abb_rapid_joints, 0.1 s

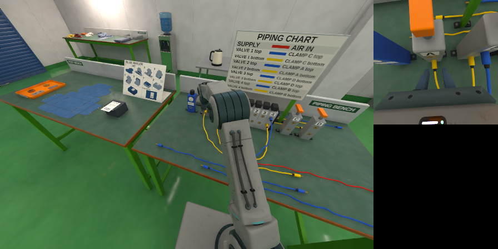R joints -31 42 -13 74 -4 43 32, 715 238 85, 42 -4 -91, -10 -99 -1, 32. Torso joints 441. Base. Camera 4 173 607, 70 20 -69, 27 -96 0
MoveAbsJ [-31.4,41.8,-13.1,73.8,-4.1,43.0,31.7], vmax, fine, tool0;
g_MoveTo 32.1;
Set_torso [440.7];
Set_base [0.0,0.0,0.0];

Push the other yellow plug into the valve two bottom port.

MoveAbsJ [-34.3,33.7,-16.1,81.5,-5.8,44.5,35.6], vmax, fine, tool0;
Set_base [0.1,0.0,0.0];
